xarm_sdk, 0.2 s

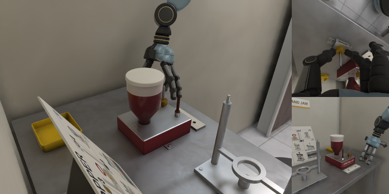R 728 -210 845, 17 26 -95, -77 63 3, 24, tips 0 -25 175, 30 95 177, 0 22 177, -30 94 176. Camera 911 572 1268, -16 -85 -50, -98 18 1
arm.set_servo_cartesian([728.0, -210.4, 845.0, 178.0, 18.3, -129.8])
arm.set_gripper_position(131)
arm.move_thumb(0.0, -24.9, 175.4)
arm.move_index(30.3, 94.7, 176.6)
arm.move_middle(0.0, 21.9, 177.2)
arm.move_ring(-30.3, 94.4, 175.9)

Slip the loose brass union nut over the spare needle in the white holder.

arm.set_servo_cartesian([728.0, -210.5, 843.9, 178.0, 18.3, -129.8])
arm.set_gripper_position(57)
arm.move_thumb(0.0, -25.9, 175.3)
arm.move_index(30.3, 94.6, 176.7)
arm.move_middle(0.0, 21.9, 178.2)
arm.move_ring(-30.3, 94.5, 175.8)
